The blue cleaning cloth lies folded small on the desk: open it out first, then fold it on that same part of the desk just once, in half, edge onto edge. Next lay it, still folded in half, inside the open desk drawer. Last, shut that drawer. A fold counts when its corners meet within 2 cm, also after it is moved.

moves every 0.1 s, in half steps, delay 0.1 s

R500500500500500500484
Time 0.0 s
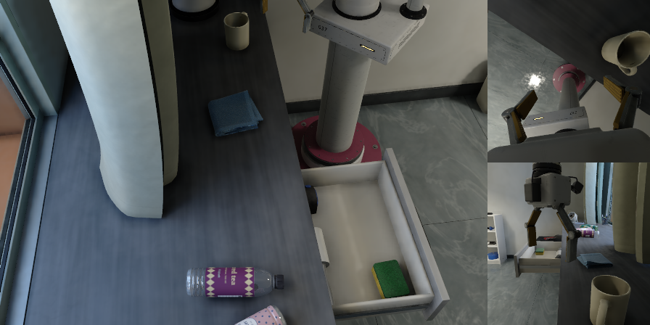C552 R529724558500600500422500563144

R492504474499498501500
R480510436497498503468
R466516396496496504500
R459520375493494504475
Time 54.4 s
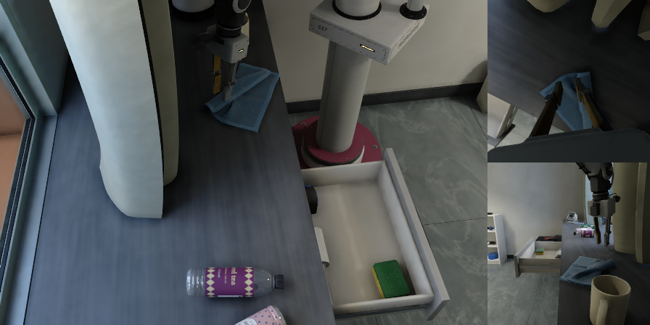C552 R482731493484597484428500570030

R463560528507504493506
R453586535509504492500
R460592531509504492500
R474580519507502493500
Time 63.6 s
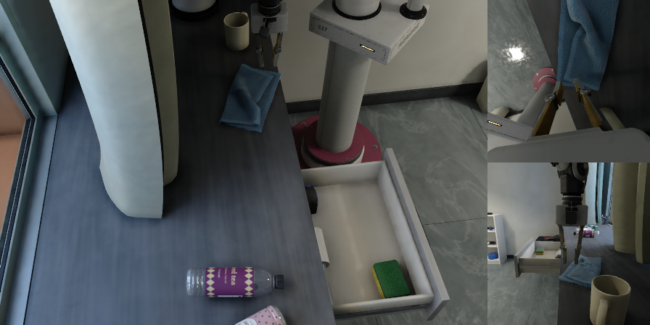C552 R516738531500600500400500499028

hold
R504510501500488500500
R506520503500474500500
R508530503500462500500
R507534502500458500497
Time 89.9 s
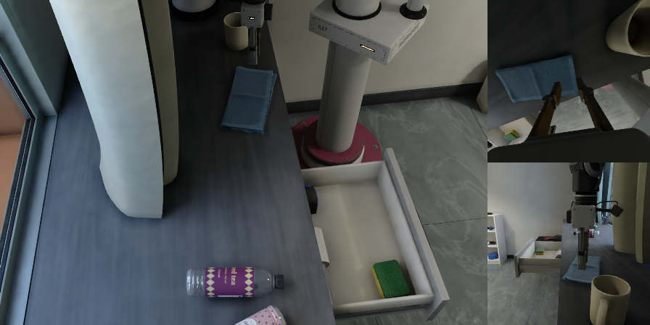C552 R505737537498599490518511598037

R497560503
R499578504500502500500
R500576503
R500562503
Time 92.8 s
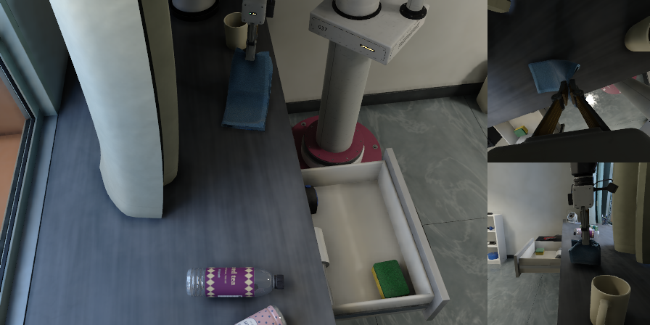C552 R502723522489599488514514598006

R522380417480490517500
R534388411477490517500
R554404406477488514500
R569422402480488508500
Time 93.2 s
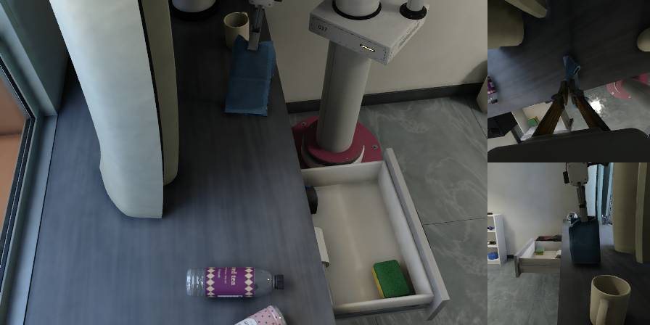C552 R505701508480596478507523597006

R589446402486488503500
R602466404489488497500
R614484408492488494500
R617494411492488494500
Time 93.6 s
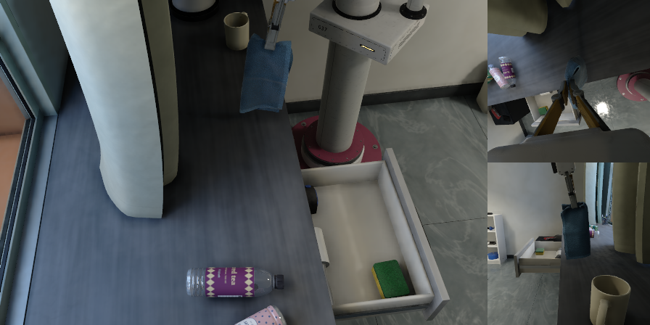C552 R515691494478593470501531595006

R620500411493488493500
R620502411493488493500
R617506408492488491500
R614512408493490493500
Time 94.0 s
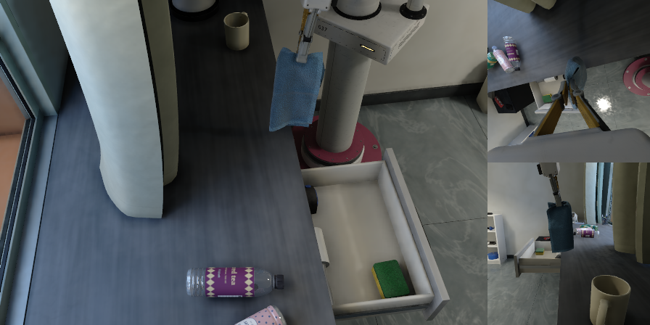C552 R535690478483592465496535594006

R610520404493490493500
R607526401496490493500
R602538398496490493500
R593550401499490493500
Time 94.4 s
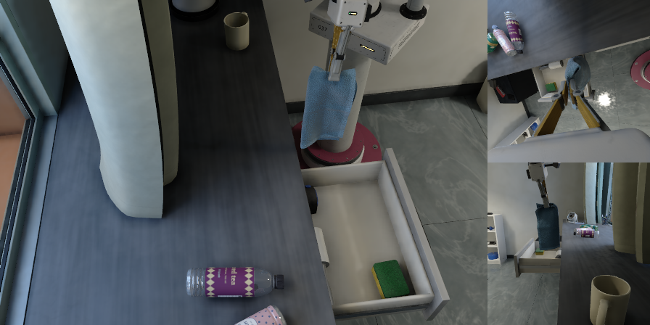C552 R553692464488592462492537592006

R577576419503492494500
R557600441510494493500
R534622469517496495500
R517628489520496495500
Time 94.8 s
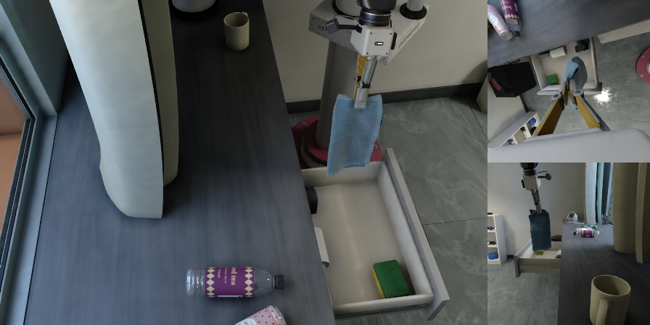C552 R566702450493593463490536593006

R504616501518498496500
R500594506514498497500
R499558504510500499500
R500530503
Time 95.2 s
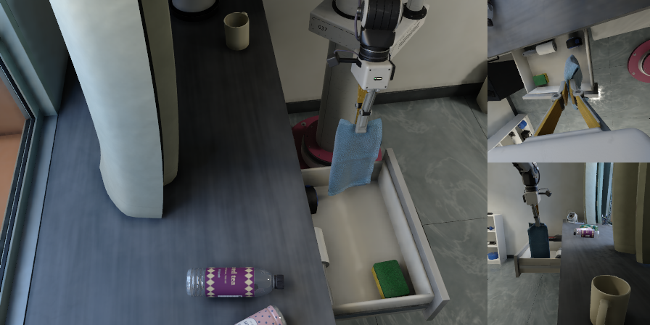C552 R568721449496596472490527596006

hold
hold
hold
hold
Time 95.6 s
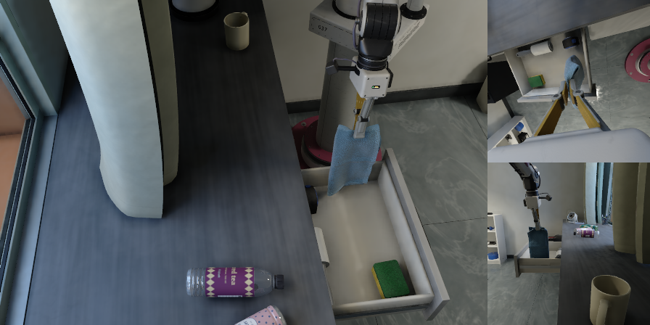C552 R568725449496597475490525596006

hold
hold
hold
hold
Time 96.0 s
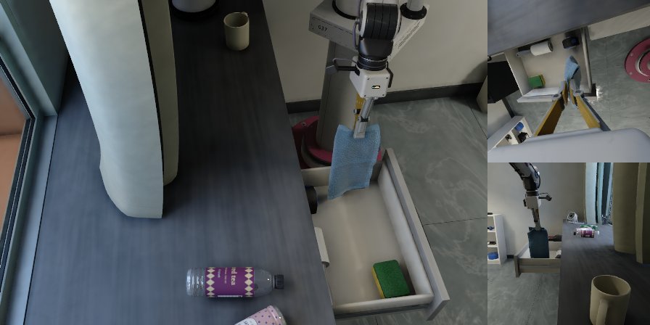C552 R568725449496597475490525596006

hold
hold
hold
hold
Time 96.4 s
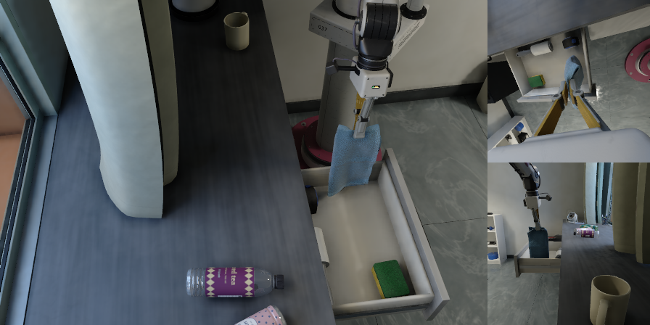C552 R568725449496597475490525596006

hold
hold
hold
hold
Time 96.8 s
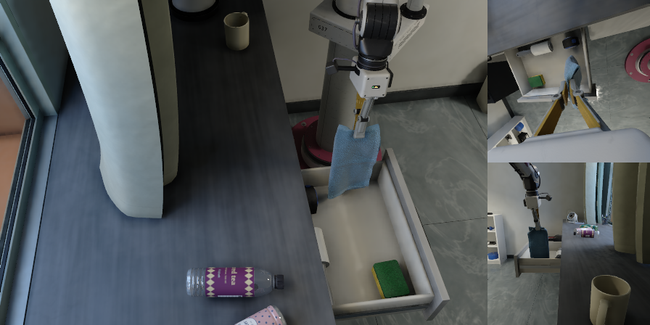C552 R568725449496597475490525596006

hold
hold
hold
hold
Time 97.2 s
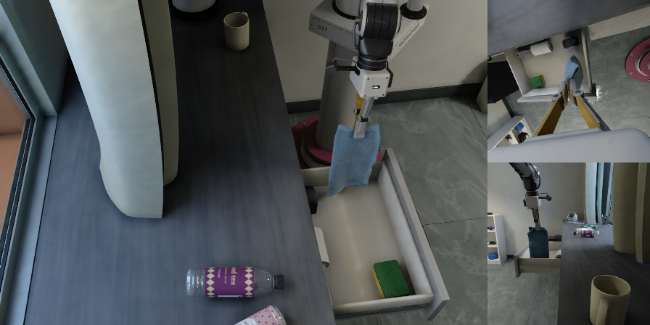C552 R568725449496597475490525596006

hold
hold
hold
hold
